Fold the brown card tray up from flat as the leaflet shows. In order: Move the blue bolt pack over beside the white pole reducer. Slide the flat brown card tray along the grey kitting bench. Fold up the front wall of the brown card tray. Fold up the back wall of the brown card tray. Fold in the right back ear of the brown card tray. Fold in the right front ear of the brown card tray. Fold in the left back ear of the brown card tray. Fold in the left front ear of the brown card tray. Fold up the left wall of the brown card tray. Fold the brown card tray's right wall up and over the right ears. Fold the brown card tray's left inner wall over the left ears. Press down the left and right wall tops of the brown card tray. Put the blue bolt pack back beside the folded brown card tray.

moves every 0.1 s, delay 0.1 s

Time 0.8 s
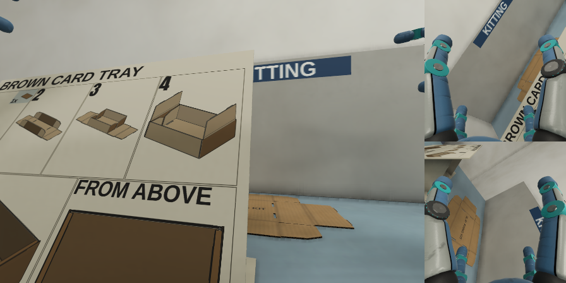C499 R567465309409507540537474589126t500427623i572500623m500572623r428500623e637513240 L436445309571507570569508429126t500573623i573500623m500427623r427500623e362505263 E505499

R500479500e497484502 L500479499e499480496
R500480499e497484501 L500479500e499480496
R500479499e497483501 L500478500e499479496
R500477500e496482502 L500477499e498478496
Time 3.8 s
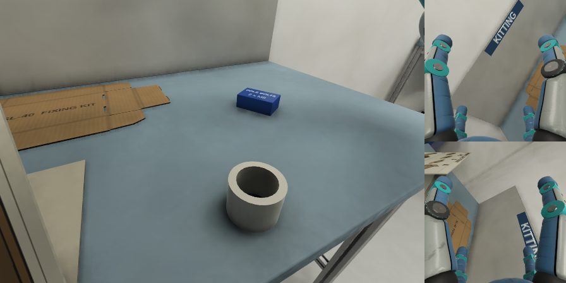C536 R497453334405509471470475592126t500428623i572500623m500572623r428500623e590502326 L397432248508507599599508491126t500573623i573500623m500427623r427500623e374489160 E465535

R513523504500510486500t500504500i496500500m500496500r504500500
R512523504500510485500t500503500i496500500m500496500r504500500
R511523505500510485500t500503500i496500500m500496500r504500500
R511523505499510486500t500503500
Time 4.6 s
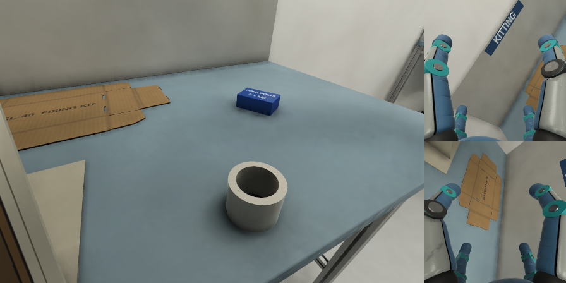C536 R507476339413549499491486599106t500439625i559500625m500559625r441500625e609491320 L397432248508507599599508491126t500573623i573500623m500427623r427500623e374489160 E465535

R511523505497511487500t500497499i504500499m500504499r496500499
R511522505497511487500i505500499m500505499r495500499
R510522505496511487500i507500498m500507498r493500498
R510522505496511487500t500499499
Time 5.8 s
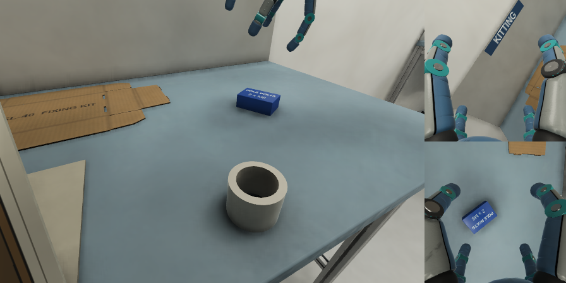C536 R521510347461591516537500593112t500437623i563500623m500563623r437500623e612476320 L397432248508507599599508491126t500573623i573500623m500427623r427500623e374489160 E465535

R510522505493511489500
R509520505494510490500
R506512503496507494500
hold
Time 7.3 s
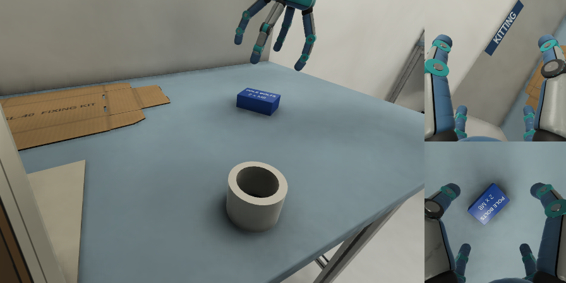C536 R526521349479597512553501585112t500437623i563500623m500563623r437500623e607480324 L397432248508507599599508491126t500573623i573500623m500427623r427500623e374489160 E465535

R498538501497502495500
R499531501498501496500
R499526500499501497500
R499522500499500498500
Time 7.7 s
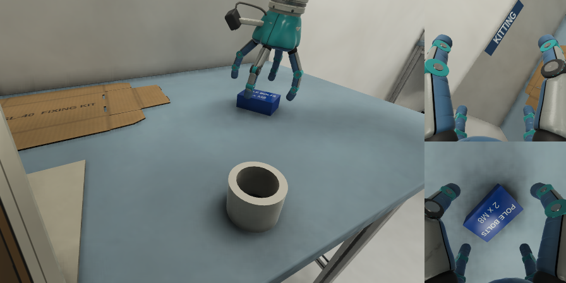C536 R525537350487599507555501583112t500437623i563500623m500563623r437500623e602488325 L397432248508507599599508491126t500573623i573500623m500427623r427500623e374489160 E465535

R500512501
R500502500
hold
R500498499
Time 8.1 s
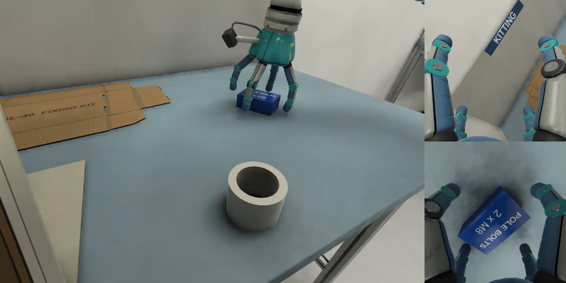C536 R525542350488599507555501583112t500437623i563500623m500563623r437500623e601491325 L397432248508507599599508491126t500573623i573500623m500427623r427500623e374489160 E465535

Rt500505500i496500500m500496500r504500500
Ri495500500m500495500r505500500
Ri495500500m500495500r505500500
Rt500502500i495500500m500495500r505500500
Ri495500500m500495500r505500500
Rt500502500i495500500m500495500r505500500
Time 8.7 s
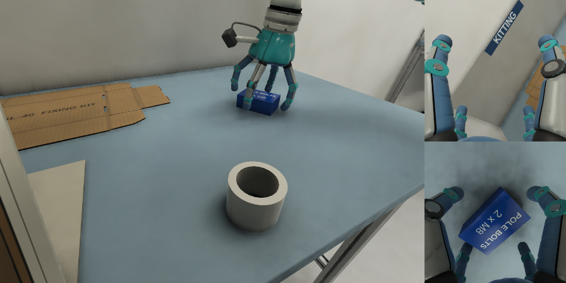C536 R525542350488599507555501583102t500442623i557500623m500557623r443500623e601491325 L397432248508507599599508491126t500573623i573500623m500427623r427500623e374489160 E465535

Rt500503500i495500500m500495500r505500500
Rt500503500i495500500m500495500r505500500
Rt500504500i495500500m500495500r505500500
Rt500504500i495500500m500495500r505500500
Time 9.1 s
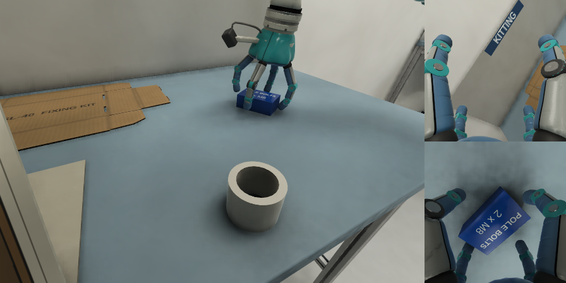C536 R525542350488599507555501583093t500445623i552500623m500552623r448500623e601491325 L397432248508507599599508491126t500573623i573500623m500427623r427500623e374489160 E465535

Rt500504500i495500500m500495500r505500500
Rt500504500i495500500m500495500r505500500
Rt500504500i495500500m500495500r505500500
Rt500504500i499500500m500495500r501500500
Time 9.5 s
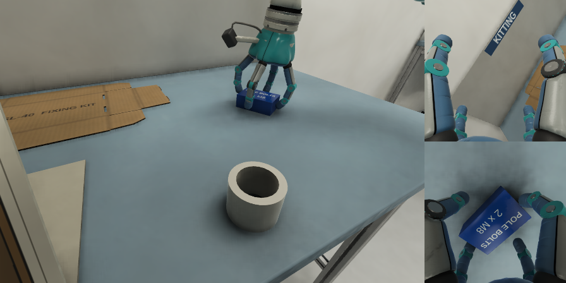C536 R525542350488599507555501583081t500451623i546500623m500545623r454500623e601491325 L397432248508507599599508491126t500573623i573500623m500427623r427500623e374489160 E465535

Rt500504500m500495500r499500500
Rt500505500m500495500r499500500
Rt500505500m500495500r501500500
Rt500505500m500495500r501500500
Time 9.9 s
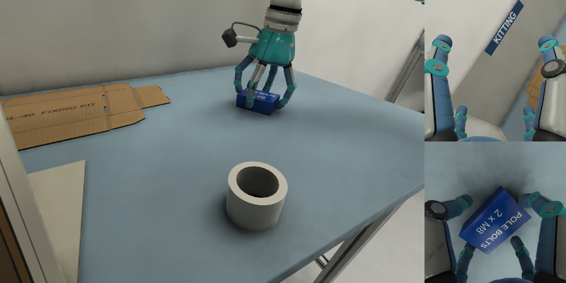C536 R525542350488599507555501583071t500455623i546500623m500540623r453500623e601491325 L397432248508507599599508491126t500573623i573500623m500427623r427500623e374489160 E465535

Rt500505500m500495500
Rt500505500m500495500
Rt500505500m500495500
Rt500505500m500495500
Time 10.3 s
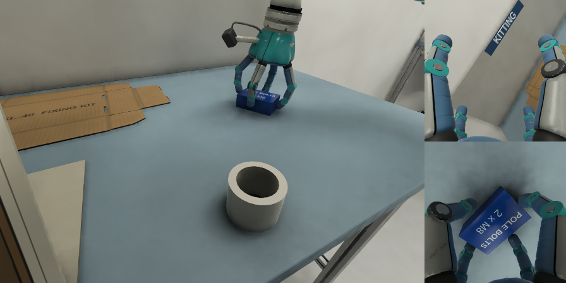C536 R525542350488599507555501583060t500462623i546500623m500535623r453500623e601491325 L397432248508507599599508491126t500573623i573500623m500427623r427500623e374489160 E465535

Rt500505500m500495500
Rt500505500m500495500
Rt500505500m500495500
Rt500501500m500499500
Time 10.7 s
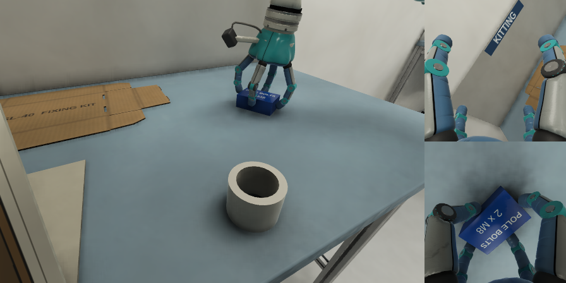C536 R525542350488599507555501583048t500468623i546500623m500529623r453500623e601491325 L397432248508507599599508491126t500573623i573500623m500427623r427500623e374489160 E465535

Rt500506498i489500499m500490497r511500499
Rt500513495i478500496m500481492r522500496
Rt500518493i472500493m500474488r528500494
Ri473500494
Rt500516494i474500494m500476489
hold
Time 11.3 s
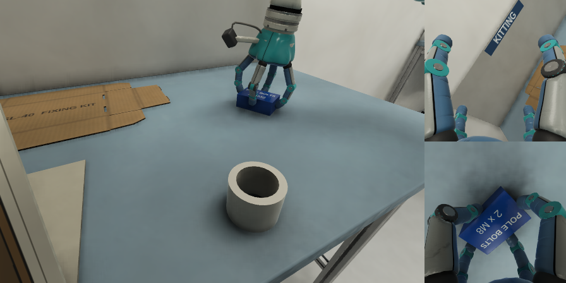C536 R525542350488599507555501583044t500470622i543500623m500527623r456500623e601491325 L397432248508507599599508491126t500573623i573500623m500427623r427500623e374489160 E465535

hold
R497484494500495500500
R491471488500490500500
R482472477501488500500
R474481467500488500500
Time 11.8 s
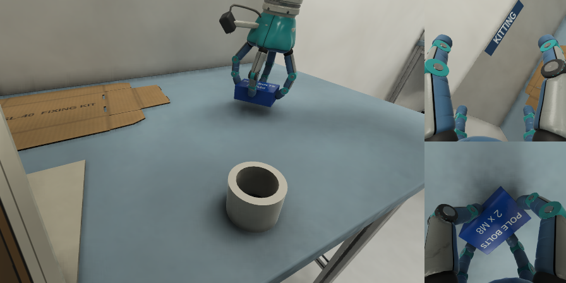C536 R522535346487599506547501588044t500470623i543500623m500527623r456500623e600489326 L397432248508507599599508491126t500573623i573500623m500427623r427500623e374489160 E465535

R469488462500489500500
R468492461500490500500
R468495461499490500500
R468497460499489500500
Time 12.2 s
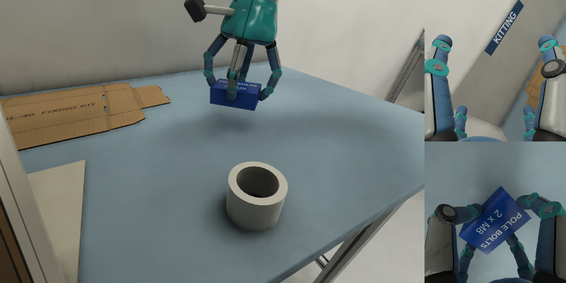C536 R508530329487599504531501595044t500470623i543500623m500527623r456500623e589491331 L397432248508507599599508491126t500573623i573500623m500427623r427500623e374489160 E465535

R468501461500489500500e458516505
R468504461500490500500e459510505
R469507461500489500500e459502504
R471509463500488501500
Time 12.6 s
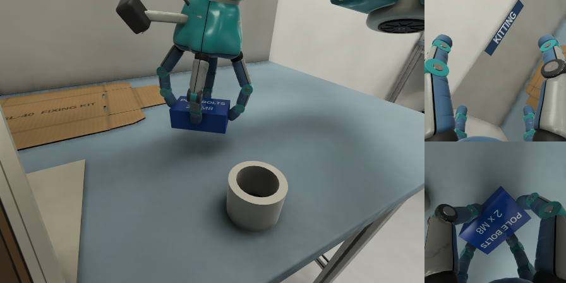C536 R494532312486599501515501599044t500470623i543500623m500527623r456500623e570496334 L397432248508507599599508491126t500573623i573500623m500427623r427500623e374489160 E465535

R478514472499488501500
R487518481499489500500
R494516491500493500500
R498512497
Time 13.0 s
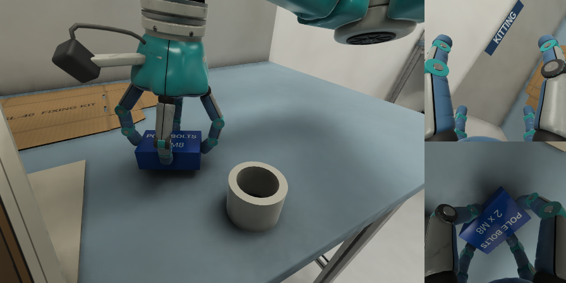C536 R485540301486599499497501600044t500470623i543500623m500527623r456500623e557501332 L397432248508507599599508491126t500573623i573500623m500427623r427500623e374489160 E465535

R500506499
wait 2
Rt500508497i487500498m500487495r513500498
Rt500499500i499500500m500499500r500500501
Rt500499500i501500500m500501500r499500500
Rt500498500i502500500m500502500r498500500
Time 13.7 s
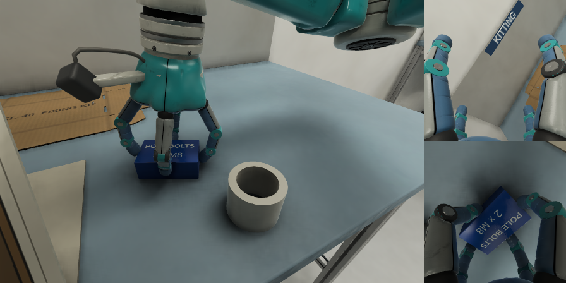C536 R485542301486599499497501600048t500468623i546500623m500529623r454500623e557502332 L397432248508507599599508491126t500573623i573500623m500427623r427500623e374489160 E465535

Rt500497500i503500500m500503500r497500500
Rt500488500i507500500m500512500r493500500
Rt500481500i515500500m500523500r485500500
Rt500475500i521500500m500528500r479500500
Rt500481500i516500500m500523500
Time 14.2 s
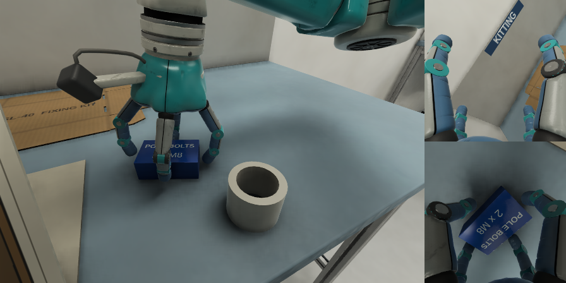C536 R485542301486599499497501600070t500457623i553500623m500540623r446500623e557502332 L397432248508507599599508491126t500573623i573500623m500427623r427500623e374489160 E465535

Rt500489500i506500500r493500500
Ri498500500r502500500
Ri495500500r505500500
Rr505500500
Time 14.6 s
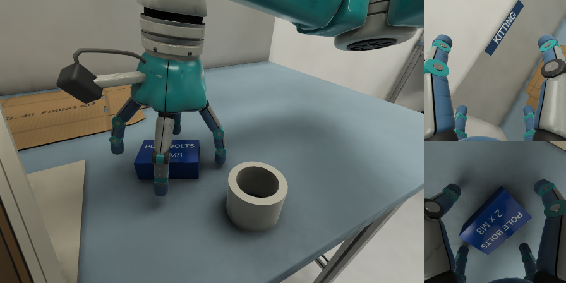C536 R485542301486599499497501600111t500438623i567500623m500562624r432500624e557502332 L397432248508507599599508491126t500573623i573500623m500427623r427500623e374489160 E465535

hold
R501491499
R501479499
R500470503500503502500
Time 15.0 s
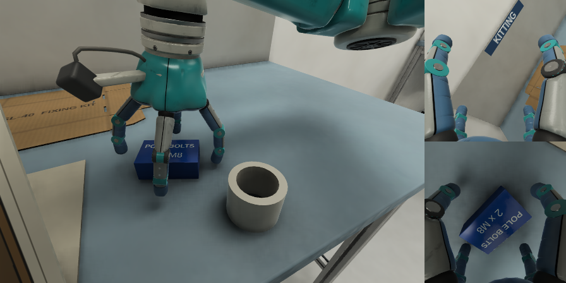C536 R485541301486599499497501600112t500437623i563500623m500563624r437500624e557501332 L397432248508507599599508491126t500573623i573500623m500427623r427500623e374489160 E465535

R498464510499508505500
R495467517498512507500
R492476522498514509500
R488485527497515511500
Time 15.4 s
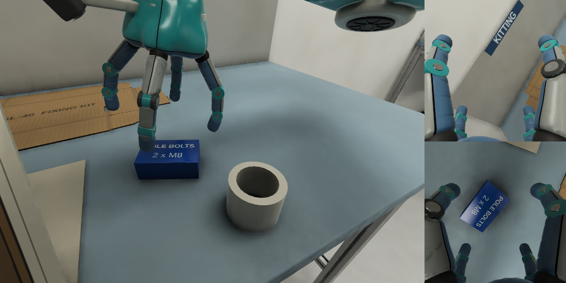C536 R484527305480598499508503600112t500437623i563500623m500563624r437500624e558495335 L397432248508507599599508491126t500573623i573500623m500427623r427500623e374489160 E465535

R484490532497516511500
R480493536498515511500
R478494537498515511500
R478495536497516511500
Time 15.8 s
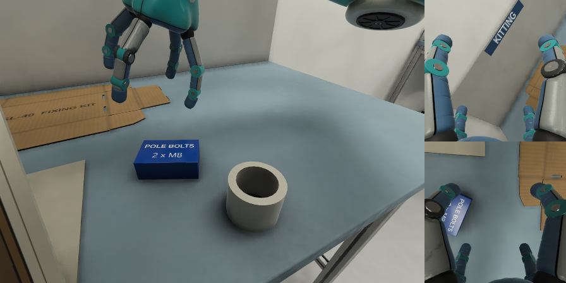C536 R476523319464593502530510595112t500437623i563500623m500563624r437500624e563495335 L397432248508507599599508491126t500573623i573500623m500427623r427500623e374489160 E465535

R479496534497515511500e497510497
R478498531497515511500
R476500527497515512500
R473500523498515512500
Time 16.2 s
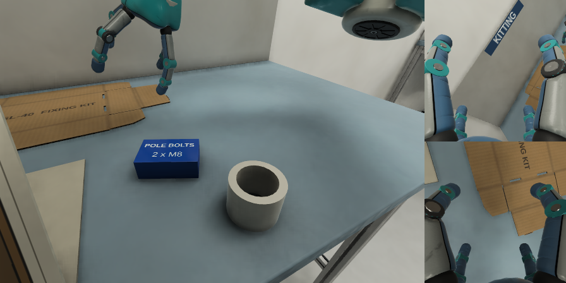C536 R465522336449585508551523583112t500437623i563500623m500563624r437500624e561500333 L397432248508507599599508491126t500573623i573500623m500427623r427500623e374488160 E465535

R470502520498515512500
R466503517497514512500
R463505515497514512500
R459506512498514513500
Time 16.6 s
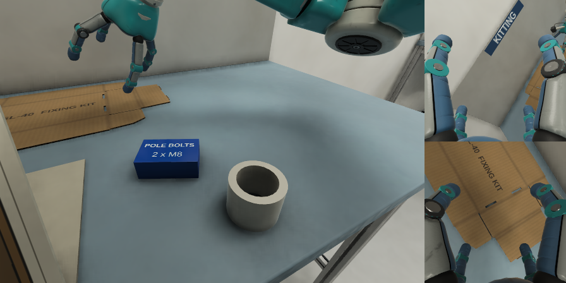C536 R452523344438577516562535571112t500437623i563500623m500563624r437500624e554503331 L397432248508507599599508491126t500573623i573500623m500427623r427500623e374488160 E465535

R457508509498514513500
R454509507497514513500
R452511505497514513500
R463508502499511511500
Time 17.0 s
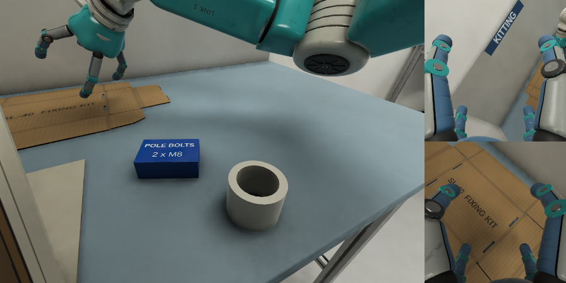C536 R433527350429565527567550555112t500437623i563500623m500563624r437500624e540509325 L397432248508507599599508491126t500573623i573500623m500427623r427500623e374488160 E465535

R483503500
hold
R501498499
hold
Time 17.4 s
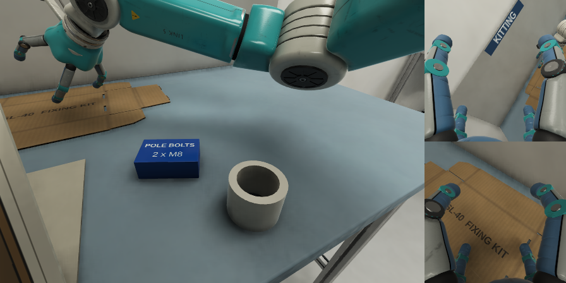C536 R423530351426559534567557548112t500437623i563500623m500563624r437500624e532512320 L397432248508507599599508491126t500573623i573500623m500427623r427500623e374488160 E465535

hold
hold
R501498498
hold
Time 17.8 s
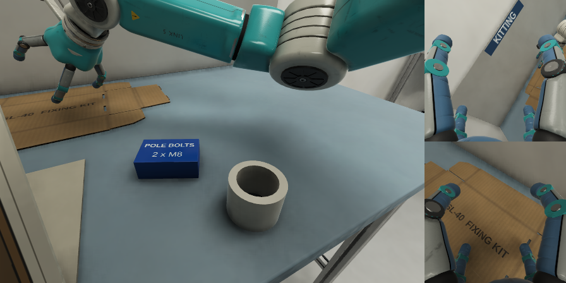C536 R423530350426559534567557548112t500437623i563500623m500563624r437500624e533512320 L397432248508507599599508491126t500573623i573500623m500427623r427500623e374488160 E465535

hold
hold
R498507501
R495516502
R496515502
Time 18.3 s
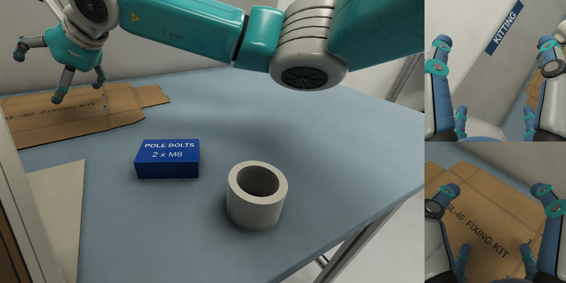C536 R423531350426559534567557548112t500437623i563500623m500563624r437500624e532512320 L397432248508507599599508491126t500573623i573500623m500427623r427500623e374488160 E465535

R499509501
R501504499
hold
hold
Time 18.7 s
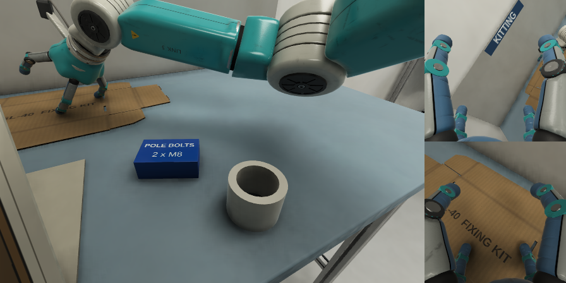C536 R421536351426559534567557548112t500437623i563500623m500563624r438500624e531513319 L397432248508507599599508491126t500573623i573500623m500427623r427500623e374488160 E465535

R500501500499500500500r499500499
Rm500501499
Rr498500499
R502500500
R514500505
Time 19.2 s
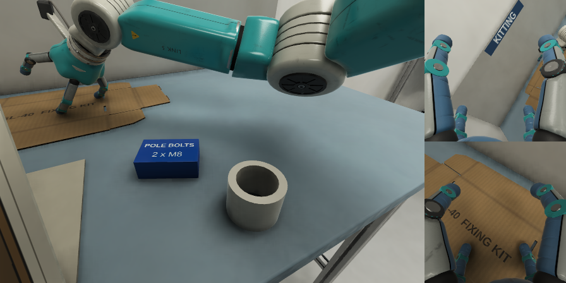C536 R421537351426559534567557548111t500438623i563500623m500562623r438500623e531513319 L397432248508507599599508491126t500573623i573500623m500427623r427500623e374489160 E465535

R528501511e524508505
R535501515500500499500
R535501515
R535501514500500498500m500503500r497500500
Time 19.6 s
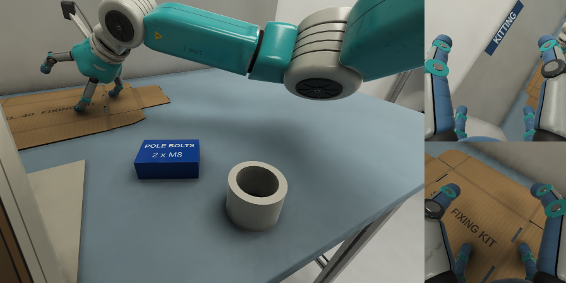C536 R432537356426559533567557548110t500438623i563500623m500561623r438500623e543516322 L397432248508507599599508491126t500573623i573500623m500427623r427500623e374489160 E465535

R536502513499500498500
R536502513499500498500m500504500
R537502513
R540501513500500498500
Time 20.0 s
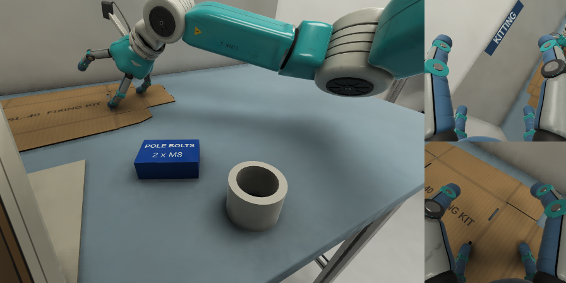C536 R447537361427561533568556547109t500437623i563500623m500560624r436500623e557516324 L397432248508507599599508491126t500573623i573500623m500427623r427500623e374489160 E465535

R543501513499500497500m500506499r499500500
R546501513499500496500
R547502512498500496500m500507498r500500499
R547502510498500496500
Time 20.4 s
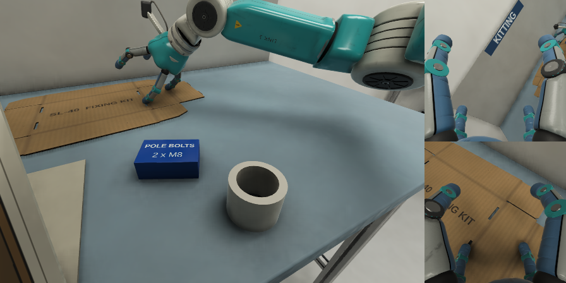C536 R463537366429563532570554546110t500438623i563500623m500561624r437500623e569514326 L397432248508507599599508491126t500573623i573500623m500427623r427500623e374489160 E465535

R547501509499500496500
R547501507498500497500m500508498r500500501
R546501505498500497500r500500501e536491493
R545501503498500496500m500508498
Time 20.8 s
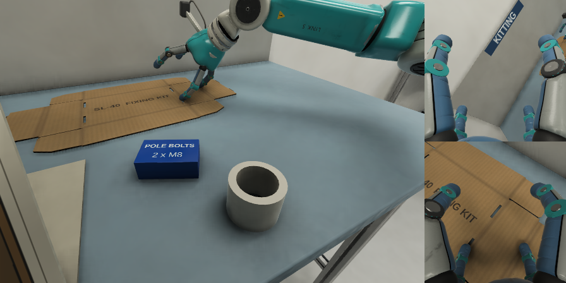C536 R483538370433567531572552545110t500438623i563500623m500561624r437500623e585509325 L397432248508507599599508491126t500573623i573500623m500427623r427500623e374489160 E465535

R544501502498500497500
R543502501498500497500m500507498
R541502498
R541502496498500497500
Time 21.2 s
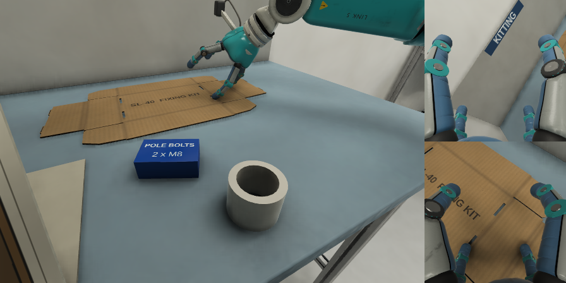C536 R502538372436571530575549544113t500438623i563500623m500564623r437500624e600503321 L397432248508507599599508491126t500573623i573500623m500427623r427500623e374488160 E465535

R540502494
R540502492498500498500m500505499r499500499
R540502490498500497500m500504499
R539502488498499497500
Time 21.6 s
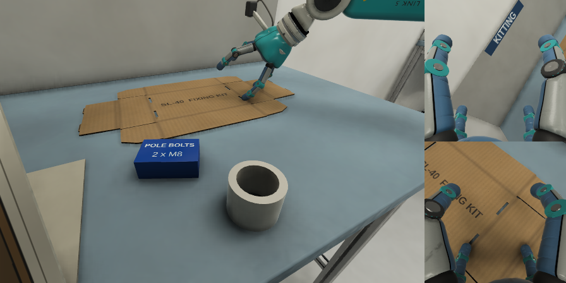C536 R521538369439574529577547543114t500437623i563500623m500565622r438500623e616493313 L397432248508507599599508491126t500573623i573500623m500427623r427500623e374489160 E465535

R536502487m500503499
R523502491m500502500r499500500
R508501496499500499500m500502500
R501501499m500501500
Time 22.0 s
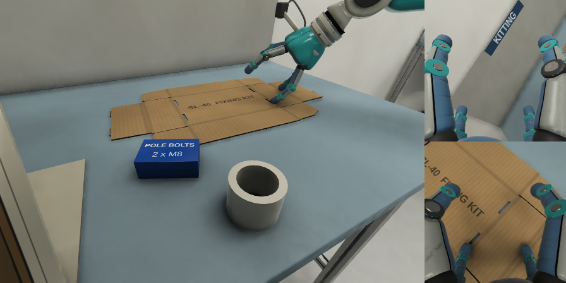C536 R533538365440575528577546543114t500437623i563500623m500565622r439500623e623487308 L397432248508507599599508491126t500573623i573500623m500427623r427500623e374489160 E465535

R501501499499500500500
R501501499r497500500
Rm500501500
R504502500499500499500m500500501
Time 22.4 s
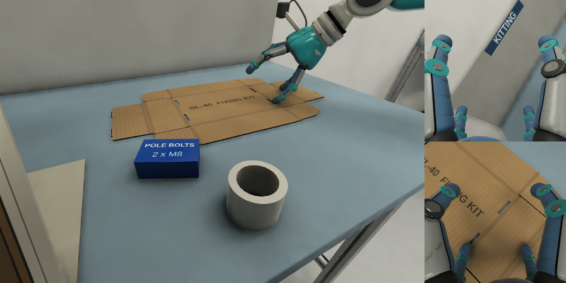C536 R533538365440575528578546543114t500437623i563500623m500565623r438500623e623486308 L397432248508507599599508491126t500573623i573500623m500427623r427500623e374488160 E465535

R509504501r497500499
R517504502499500498500m500499500r497500499
R523504502499499498500r497500499
R525504501499499499500
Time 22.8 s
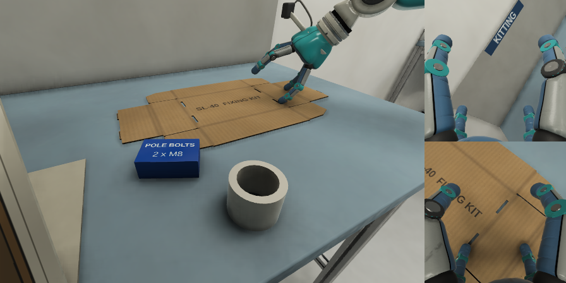C536 R538538366442577527579545542112t500437623i563500623m500563623r437500623e624484307 L397432248508507599599508491126t500573623i573500623m500427623r427500623e374488160 E465535

R525504500499499499500
R524504500499499498500r498500500
R522504500
R522504499500499499500
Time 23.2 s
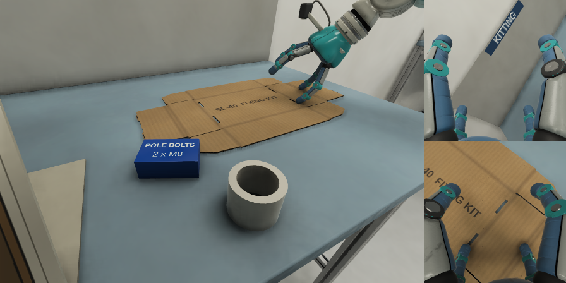C536 R548539367443578525579544542112t500437623i563500623m500563623r436500623e628480304 L397432248508507599599508491126t500573623i573500623m500427623r427500623e374489160 E465535

R521504498500499498500m500501500
R514504498
Rr498500500
Rr498500500
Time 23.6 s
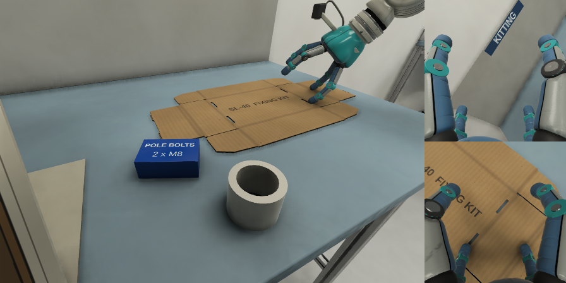C536 R554539366444579525579543543112t500437623i563500623m500563623r437500623e630478300 L397432248508507599599508491126t500573623i573500623m500427623r427500623e374489160 E465535

hold
R502501499500500501500
R502488498501501504500
R502471496503503507500
R503456496505504508500r501500500
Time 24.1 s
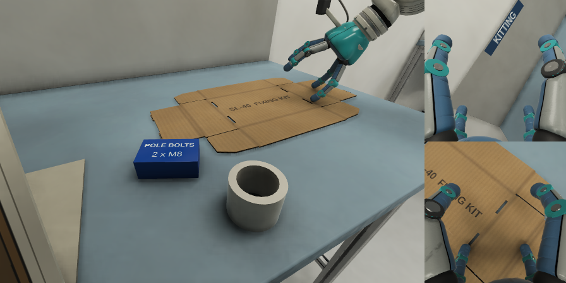C536 R555533366440575528578547541113t500437623i563500623m500563623r436500623e632476297 L397432248508507599599508491126t500573623i573500623m500427623r427500623e374488160 E465535

R504449496505504508500m500499500
R506447497504504508500
R507450498503504508500
R505469499
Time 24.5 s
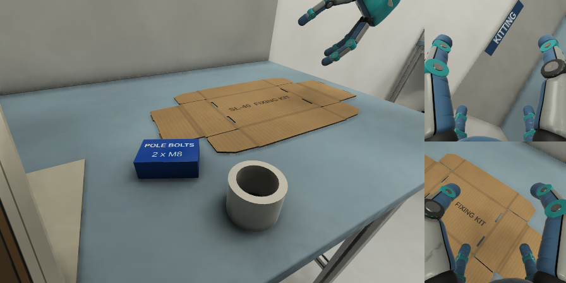C536 R557513365435567536575552540112t500437623i563500623m500563623r437500623e636475290 L397432248508507599599508491126t500573623i573500623m500427623r427500623e374488160 E465535

R502489500501501501500
R500498501
hold
hold
hold
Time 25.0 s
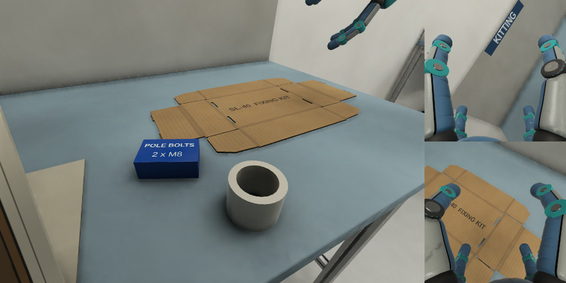C536 R557508365434565538575554539112t500437623i563500623m500563623r437500623e637476288 L397432248508507599599508491126t500573623i573500623m500427623r427500623e374488160 E465535

hold
R500499501
hold
R500498500
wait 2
E496509
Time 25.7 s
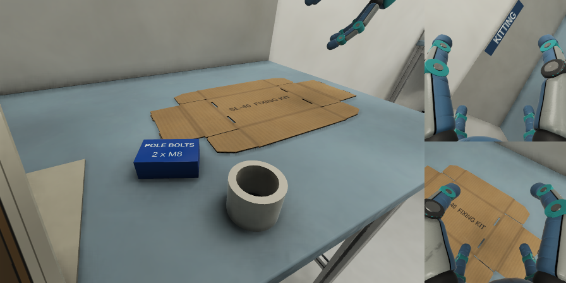C536 R557509365434565538575554539112t500437623i563500623m500563623r437500623e637476288 L397432248508507599599508491126t500573623i573500623m500427623r427500623e374488160 E465535

E487533
E476563
E467587
E466592
